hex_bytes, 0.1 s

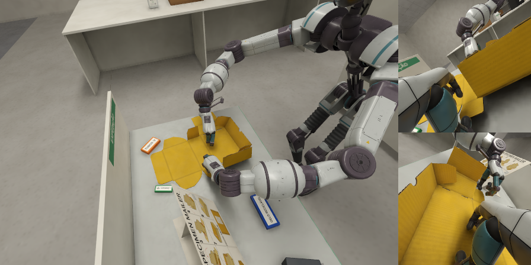R -7 901 828, -1 100 -1, 3 -1 -100, 36, tips 28 17 133, 24 92 135, 8 55 93. L -13 870 588, -16 95 27, 47 31 -83, 30, tips 24 -23 134, 25 -92 135, 9 -54 93. Base. Camera 904, -6 71 70, 100 8 0

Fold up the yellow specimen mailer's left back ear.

8008008008008008009C680080080080080080080080080080A79A7C87B18007FCC5E800800800800800800800800800800800800
